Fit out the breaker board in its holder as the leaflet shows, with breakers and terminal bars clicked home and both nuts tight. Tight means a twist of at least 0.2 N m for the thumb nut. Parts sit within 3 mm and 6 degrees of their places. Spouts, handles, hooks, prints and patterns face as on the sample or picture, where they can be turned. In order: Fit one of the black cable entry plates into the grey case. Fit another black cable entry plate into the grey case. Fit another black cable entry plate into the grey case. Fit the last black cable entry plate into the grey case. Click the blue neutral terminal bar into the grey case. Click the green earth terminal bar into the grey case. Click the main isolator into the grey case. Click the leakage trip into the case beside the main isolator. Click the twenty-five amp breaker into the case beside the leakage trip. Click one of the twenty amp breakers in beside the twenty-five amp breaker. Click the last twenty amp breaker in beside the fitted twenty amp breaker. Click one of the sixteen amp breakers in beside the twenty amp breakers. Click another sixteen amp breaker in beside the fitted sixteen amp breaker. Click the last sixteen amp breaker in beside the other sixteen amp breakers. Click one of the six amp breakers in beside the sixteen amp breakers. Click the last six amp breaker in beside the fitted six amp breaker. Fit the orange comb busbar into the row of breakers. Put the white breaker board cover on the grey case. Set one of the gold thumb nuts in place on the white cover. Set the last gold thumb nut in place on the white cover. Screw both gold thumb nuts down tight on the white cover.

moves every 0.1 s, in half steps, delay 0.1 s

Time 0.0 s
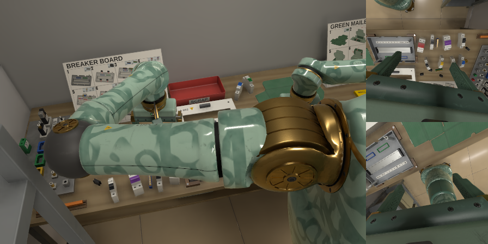C548 R579679399499600500600501497110e644604374 L476662382501600500400501503110e453588315

hold
R503486499
R510464498500502500500
R536430495500506500500 L501498498
R572400489500510500500
R605380482500518500500
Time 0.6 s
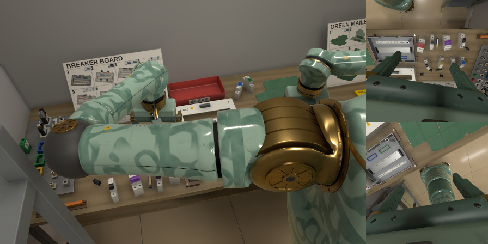C548 R584668398499600500600501494110e649599376 L476662382501600500400501503110e453589315

R624374478498526499500e633432492
R632376476498532499500
R635382475498538499500
R635408475498540499500
R634446477496542498500
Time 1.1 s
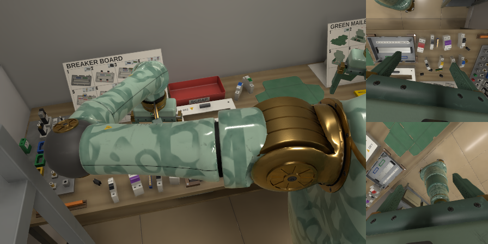C548 R616637393499600501595501468110e683581372 L476662382501600500400501503110e453588315

R634474477496542498500
R634492477498540499500
R634498477498534499500
R634500477498528499500
R615500479499522497500
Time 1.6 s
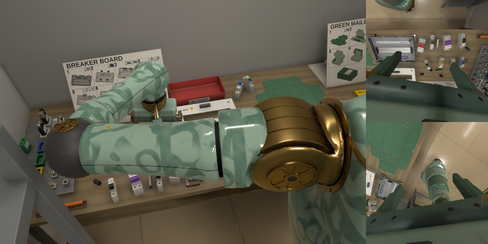C548 R654632386499600500577501436110e715576345 L476662382501600500400501503110e453588315

R581500484499514497500
R546500492498508499500
R519500498
hold
L500500500
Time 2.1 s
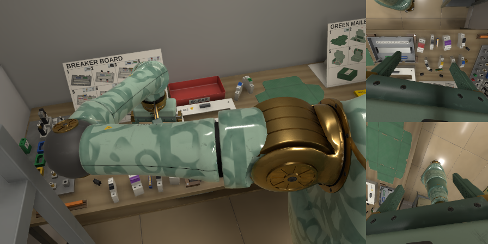C548 R666632384499600500572500431110e721576336 L476662382501600500400501503110e453588315

hold
hold
L502502501501502498500
L505508504500504496500
L510512507499508493500e504518506
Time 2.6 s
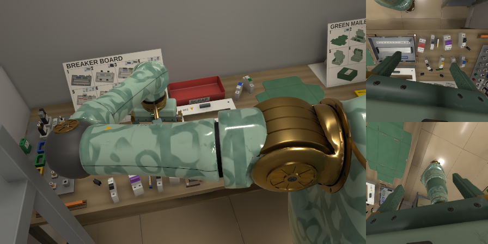C548 R666632384499600500572500431110e721576336 L476663382502600500400502504110e453589315

L514516512498512490500e505522512
L521520517499518488500e509530518
L529524523500522487500e514540522
L540526528501526485500e516542530
L549524537501532485500e522544542
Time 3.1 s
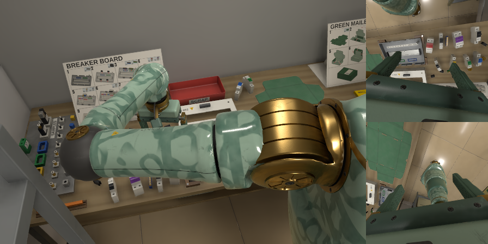C548 R666632384499600500572500431110e721576336 L482668386512599498403512519110e455596319

L558522546502540483500e525538553
L566514552503544484500e530530561
L573508560507548486500e535524570
L577498566508552488500e538514577
L577486571511556492500e543504586
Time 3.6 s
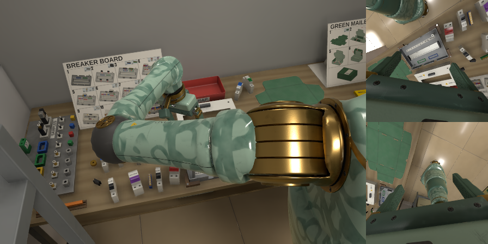C548 R666632384500600500572500431110e721576336 L499672400524597493420524556110e463606333

L574474572511558496500e545490585
L567464573512558499500e549476586
L558456573513558504500e549462582
L550446571514556507500e550454576
L540440569514552512500e549446568
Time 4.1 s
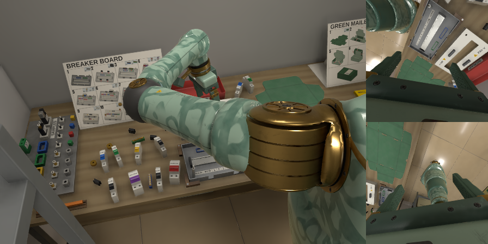C548 R666632384500600500572500431110e721576336 L517664419521597491461517590110e475602356

L531436564514546513500e545442558
L521436557514540513500e541442549
L514436549511536514500e537444538
L507442541511528514500e532450531
L504450533509522513500e525460521
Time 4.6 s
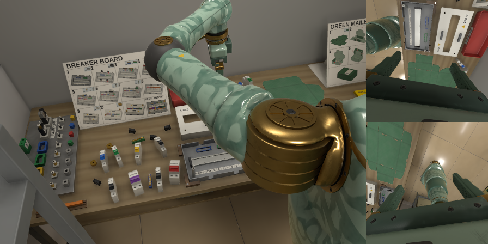C548 R666632384500600500572500431110e721576336 L523648434506600496497504600110e487587370

L502460523506516510500e518468513
L500476513504510506500e512482508
L501488507e505490503
hold
L498500499500500500500
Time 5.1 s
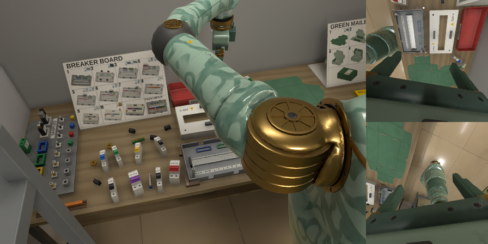C548 R666632384500600500572500431110e721576336 L524641439500600500508500600110e492580374

hold
hold
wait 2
B503502505
B507505512
B512509520
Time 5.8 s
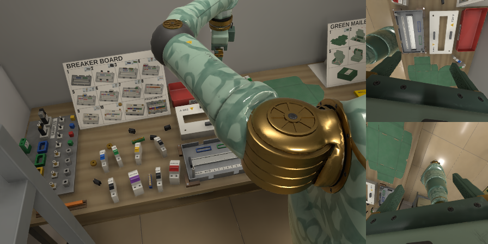C548 R665632385499600500573500431110e720576337 L522641439500600500507500600110e491580374

B516512526
B519515533
R497500501 B522518538
L501498498 B524520542
B525520543
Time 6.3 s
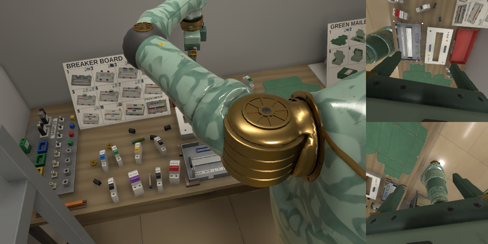C548 R647632403499600500580500440110e709576359 L499641440500600500495500600110e477580372

B525520544
B525520543
B524518540
B521516536
B518514531
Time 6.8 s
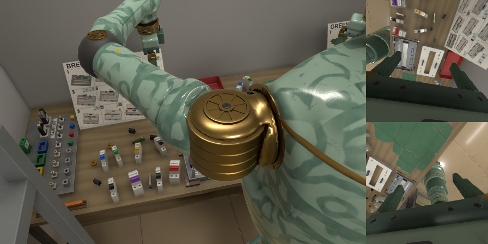C548 R619632424500600499588500453110e687576390 L467641437500600500480500598110e456580366

B514512525
B511508518
B506504509
hold
hold
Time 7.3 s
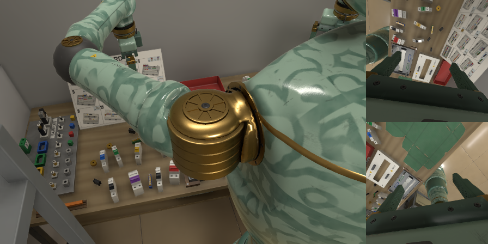C548 R606632432500600499591500459110e674576405 L453641435500600500473500596110e446580362

hold
hold
hold
hold
hold
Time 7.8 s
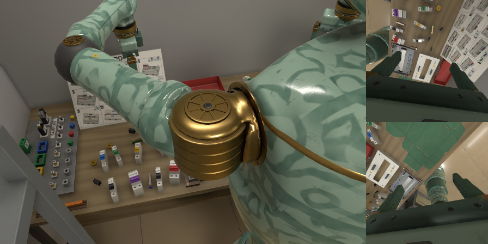C548 R606632431500600499591500459110e674576405 L454641434500600500473500596110e446580362

hold
hold
hold
hold
R500504500 L500504500
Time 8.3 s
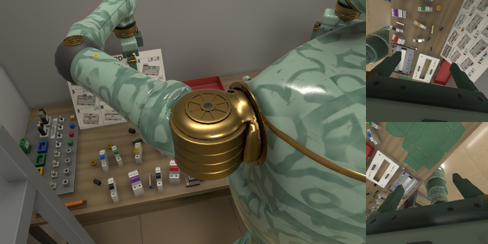C548 R607632431500600499591500459110e674576405 L454641434500600500473500596110e446580362

R501512498e500514500 L501512498e499518502
R501520498e500526500 L501520498e498534499
R500528500e500534500 L501530498e497542501
R500536500e499540502 L500536500e497548501
R501544498e501548503 L500544500e497556501
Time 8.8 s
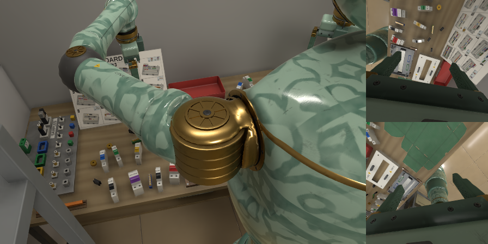C548 R607638431500600499591500459110e674581405 L454646434500600500473500596110e446586362

R500550500e501552503 L500550500e497558501
R500556500e501554503 L501558498e497560501
R500550500e501548503 L501552498e497554501
R500544500e501544503 L500544500e497548501
R501538498e501540503 L500536500e496542503
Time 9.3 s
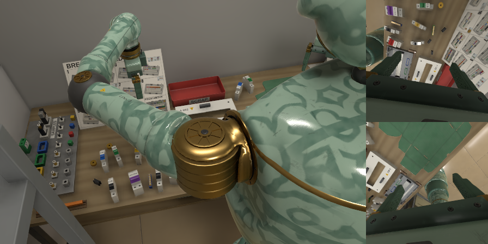C548 R607651432500600499591500459110e675594405 L454660434500600500473500596110e445601362

R501540498e501544503 L501540498e496546503
R500538500e500542504 L500538500e496544503
R500538500e500540504 L500538500e495542502
R501542498e500544504 L501542498e495546502
R501542498e500544504 L501542498e495546502
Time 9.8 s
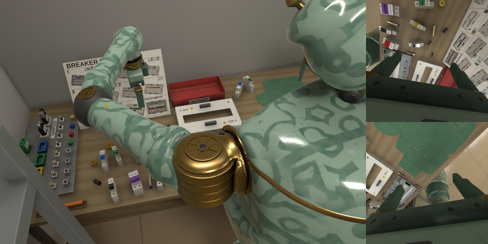C548 R607663432500600499591500459110e675607406 L454672434500600500473500596110e444615363

R501540498e500544504 L501540498e495544502
R500538500e500542504 L500538500e495542502
R500538500e500542504 L500540500e495542502
R500538500e500540504 L500540500498500499500e494542504
R501542498498500499500e500544504 L501542498e494546504
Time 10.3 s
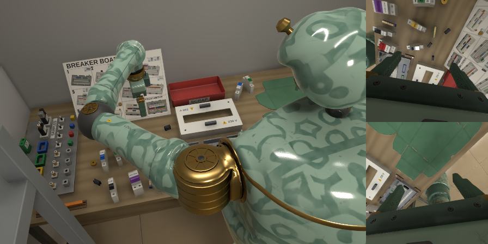C548 R607673432500600499591500459110e675616407 L454682435500600500473500596110e443624363

R501542498e500546504 L501542498e493546501
R500540500e500542504 L500538500e493544501
R498536499e502540505 L500536500e493542501
R499538497e502542505 L501538498e491542500
R500540500e503544504 L500540500e490544502
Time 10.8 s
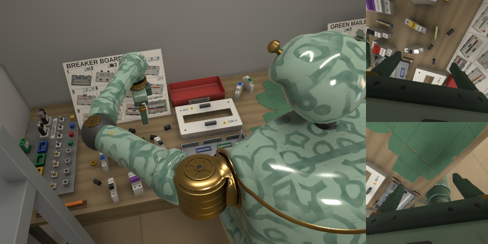C548 R606683432500600499591500459110e675628408 L454692434500600499473501596110e441636363

R500544500e503548504 L500544500e490548502
R500544500e502548505 L500544500e490548502
R501542498e502548505 L501542498e488546501
R501542498e502548505 L501542498e488548501
R501546498e502550505 L501544498e490550502
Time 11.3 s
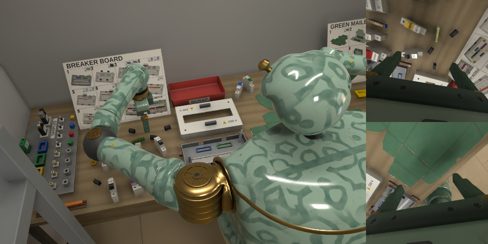C548 R607695432500600499591499459110e676640410 L454704434500600499473501596110e438648364

R500542500e502548505 L500540500e490546502
R500534500e502544505 L500534500e488540501
R501526498e502540505 L499526497e488536501
R501520498502500501500e503530504 L501518498502500501500e491528500
R499510497e502518501 L500508500e494512499
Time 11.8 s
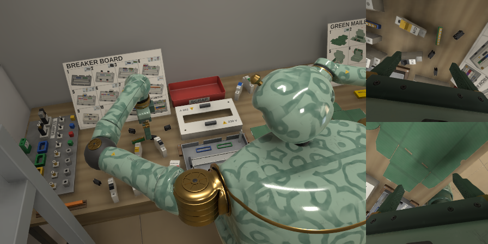C548 R607704432500600499591500459110e676652411 L454713434500600499473501596110e435660364

Le498504499
hold
L501502498
hold
hold
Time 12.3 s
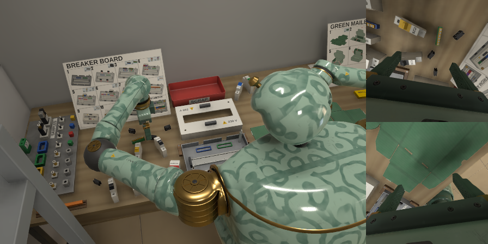C548 R606705431499600500591500459110e676654411 L454714434500600500473500596110e435661364

L486500511500510500460
L467500526500524500460
L441506547500544500460
L424518563501558498460
L422548564501560498460
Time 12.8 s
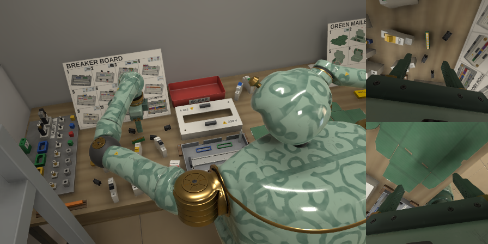C548 R607705431500600500591500459110e676654411 L443715444501600500502500600038e440663371

L433572554500552500500
L458572531501532503500
L480552513503516504500
L494528504
hold
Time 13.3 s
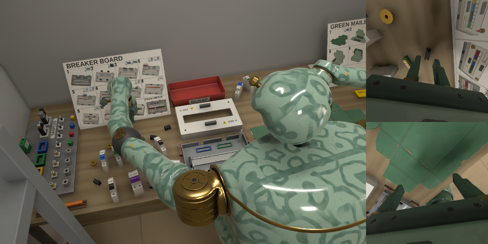C548 R606705431500600499591500459110e676654411 L434729451501600500528500596028e450668381

hold
hold
L500506500
L499516502
L499528502
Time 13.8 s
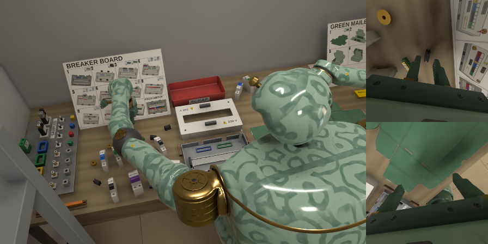C548 R606705431499600499591500459110e676654411 L434732452501600500528500596028e451669381

L500534500500498500500
L501532498
L501522498
L498510499
L500504500
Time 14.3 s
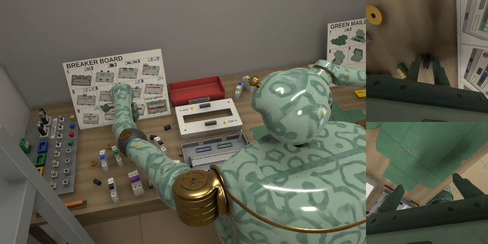C548 R606705431499600499591500459110e676654411 L433738452501600500527500596028e453672383

hold
hold
L501498498500500500472
hold
hold
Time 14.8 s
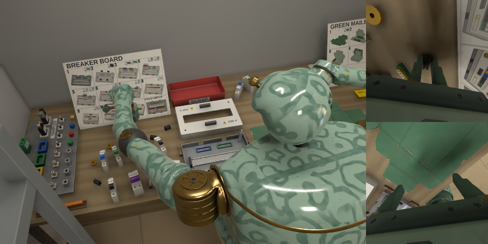C548 R606705431499600499591500459110e676654411 L434739452501600500527500596011e454672383

hold
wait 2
L504478497
L511456492
L528430478501498498500
L550414462501496498500e438474445
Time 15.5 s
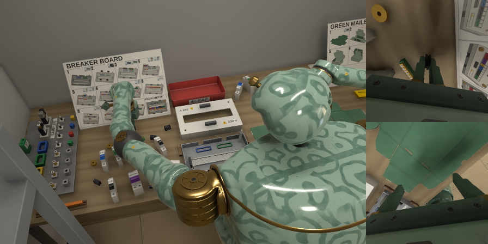C548 R606705431499600499591500459110e676654411 L435733451500600500527500596011e451671381

L570410448499494497500
L591416433498490499500
L604438424496486498500
L605470422496484498500
L605492422497480496500
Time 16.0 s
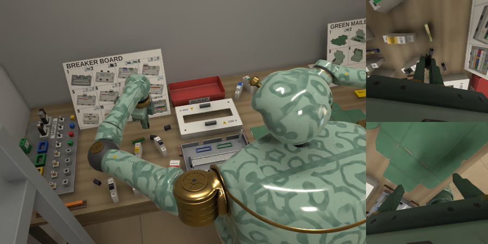C548 R607705431499600499591500459110e676654411 L459713433500600501517499599011e435663364

L605500422499476497500
L608500420499474497500
L608500421496476498500
L607500423496476498500
L606500425498478499500
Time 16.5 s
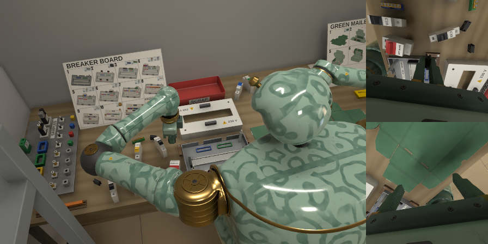C548 R606705431500600499591500459110e676654411 L483713414500600501497499600011e433661361

L607502423499482497500
L607506423499486497500
L600526429498488499500
L590558435498490499500
L569572449
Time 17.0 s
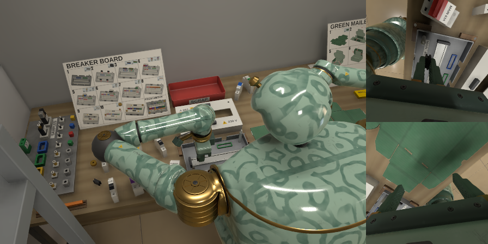C548 R607705431500600499591500459110e676654411 L509717395500600500483500598011e439660371

L538564472
L514542489
hold
L501504498
hold
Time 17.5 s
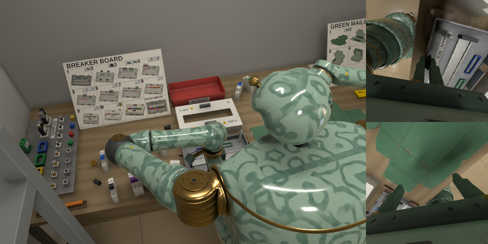C548 R607705431499600499591500459110e676654411 L517728389501600500481500598011e445670375

hold
L500508500500498500500
L501516498
L501522498
L498524499
L498526499
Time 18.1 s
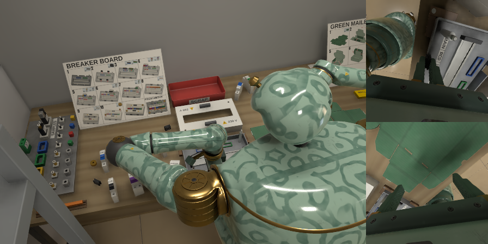C548 R607705431499600499591500459110e676654411 L517731389501600500481500598011e445672375

L500526500
R500500500 L500524500
L500520500
L500514500
L498516499
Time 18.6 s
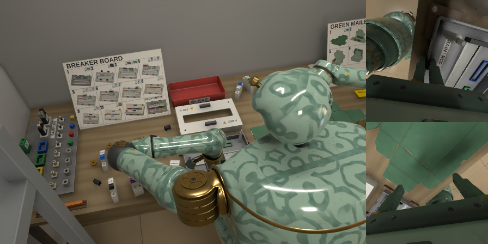C548 R607705431499600500591500459110e676654411 L517736389501600500481500598011e446676373

L498518499
L498516499
L498510499
L498502499
hold
hold
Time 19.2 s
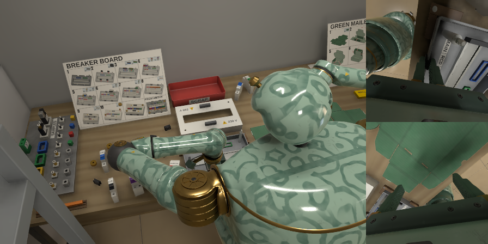C548 R607705431499600499591500459110e676654411 L517736389501600500481500598011e446676373

hold
L500500500
Le503508499
hold
hold
L500500500500500500517
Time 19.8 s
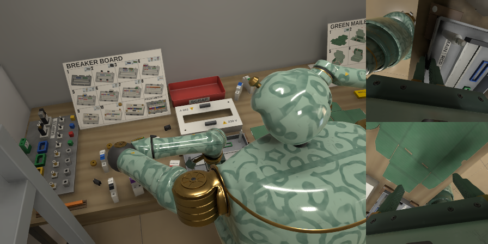C548 R607705431499600499591500459110e676655411 L517736389501600500480500598011e446677373

hold
hold
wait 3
L501480498
L497454501
L489422508
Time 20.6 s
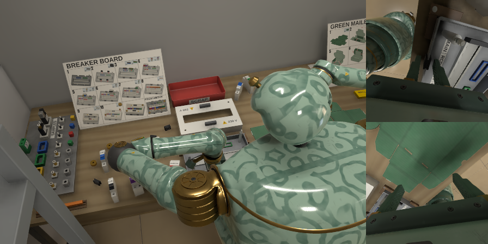C548 R607705431500600499591500459110e676654411 L517735389501600500480500598028e446676374

L474402521500502500500
L448414543500506500500
L423442567500510500500
L408472579499514502500e466490456
L401490583499516502500e475508461
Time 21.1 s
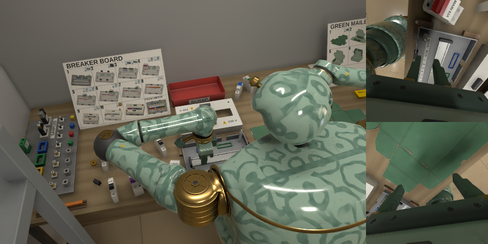C548 R607705431499600499591500459110e677654411 L507715398501600500485500599028e439660371

L400500585500520500500
L400500585500524500500
L400500582502524501500
L399500584502520501500
L399504584501516503500
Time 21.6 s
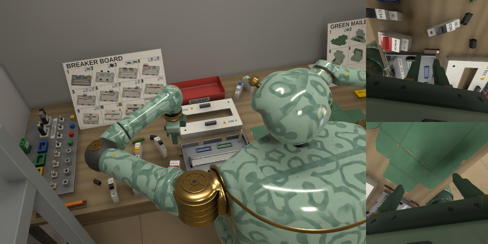C548 R607705431499600499591500459110e677654411 L479714423502600500505500600028e435663365

L404514582501514503500
L420542568504512502500
L443568548
L467572526501502503500
L488558510501502503500
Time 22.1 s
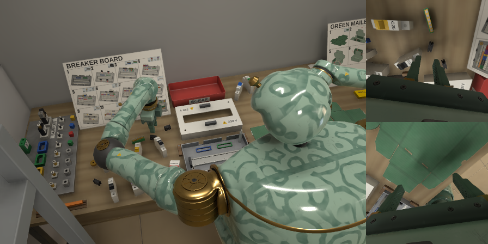C548 R607705431500600499591500459110e676654411 L460722440502600500514500599028e439668369

L499534502
hold
hold
hold
L501508498
